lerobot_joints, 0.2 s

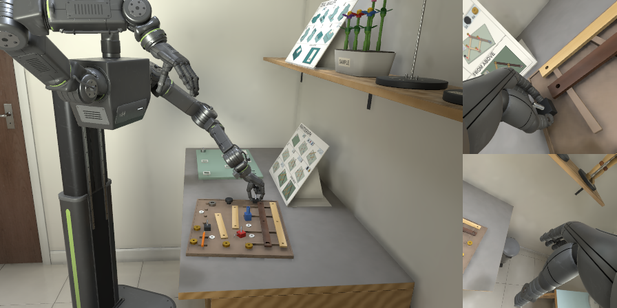R joints -1 122 23 116 -74 62 -141, 454 -306 529, 0 0 -100, 100 0 0, 81, tips 13 -10 103, 18 89 104, 3 90 105, -11 90 102, -24 88 86. L joints 44 37 -78 82 16 -60 85, 554 214 26, 0 0 -100, -94 -35 0, 10, tips 13 -23 104, 13 -56 105, 6 -37 60, -9 -34 54, -18 -33 49. Torso joints 863. Base. Camera 856 -1144 657, -28 91 -30, 95 30 3
{"right_j1.pos": -1.4, "right_j2.pos": 122.4, "right_j3.pos": 23.3, "right_j4.pos": 116.2, "right_j5.pos": -74.3, "right_j6.pos": 62.5, "right_j7.pos": -140.6, "right_grip.pos": 100, "right_thumb_x.pos": 12.5, "right_thumb_y.pos": -10.4, "right_thumb_z.pos": 103.3, "right_index_x.pos": 17.8, "right_index_y.pos": 89.0, "right_index_z.pos": 104.3, "right_middle_x.pos": 3.3, "right_middle_y.pos": 89.6, "right_middle_z.pos": 105.3, "right_ring_x.pos": -10.5, "right_ring_y.pos": 89.9, "right_ring_z.pos": 102.2, "right_little_x.pos": -23.7, "right_little_y.pos": 87.8, "right_little_z.pos": 85.8, "left_j1.pos": 44.4, "left_j2.pos": 37.2, "left_j3.pos": -77.9, "left_j4.pos": 82.2, "left_j5.pos": 15.9, "left_j6.pos": -60.4, "left_j7.pos": 85.2, "left_grip.pos": 13, "left_thumb_x.pos": 12.7, "left_thumb_y.pos": -23.3, "left_thumb_z.pos": 104.3, "left_index_x.pos": 12.6, "left_index_y.pos": -55.6, "left_index_z.pos": 104.8, "left_middle_x.pos": 5.6, "left_middle_y.pos": -37.1, "left_middle_z.pos": 60.4, "left_ring_x.pos": -8.6, "left_ring_y.pos": -34.2, "left_ring_z.pos": 53.9, "left_little_x.pos": -17.9, "left_little_y.pos": -33.1, "left_little_z.pos": 48.9, "t1.pos": 863.0, "forward.pos": 0.0, "left.pos": 0.0, "turn_left.pos": 0.0}

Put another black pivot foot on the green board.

{"right_j1.pos": -1.4, "right_j2.pos": 122.4, "right_j3.pos": 23.3, "right_j4.pos": 116.2, "right_j5.pos": -74.3, "right_j6.pos": 62.5, "right_j7.pos": -140.6, "right_grip.pos": 100, "right_thumb_x.pos": 12.5, "right_thumb_y.pos": -10.3, "right_thumb_z.pos": 103.3, "right_index_x.pos": 17.8, "right_index_y.pos": 89.0, "right_index_z.pos": 104.3, "right_middle_x.pos": 3.3, "right_middle_y.pos": 89.6, "right_middle_z.pos": 105.3, "right_ring_x.pos": -10.6, "right_ring_y.pos": 89.9, "right_ring_z.pos": 102.2, "right_little_x.pos": -23.7, "right_little_y.pos": 87.8, "right_little_z.pos": 85.8, "left_j1.pos": 44.7, "left_j2.pos": 37.6, "left_j3.pos": -77.7, "left_j4.pos": 83.1, "left_j5.pos": 16.3, "left_j6.pos": -61.0, "left_j7.pos": 85.0, "left_grip.pos": 0, "left_thumb_x.pos": 13.9, "left_thumb_y.pos": -35.4, "left_thumb_z.pos": 100.9, "left_index_x.pos": 14.1, "left_index_y.pos": -46.0, "left_index_z.pos": 102.3, "left_middle_x.pos": 5.6, "left_middle_y.pos": -37.1, "left_middle_z.pos": 57.8, "left_ring_x.pos": -8.7, "left_ring_y.pos": -34.2, "left_ring_z.pos": 52.8, "left_little_x.pos": -16.9, "left_little_y.pos": -33.1, "left_little_z.pos": 47.0, "t1.pos": 863.1, "forward.pos": 0.0, "left.pos": 0.1, "turn_left.pos": 0.0}
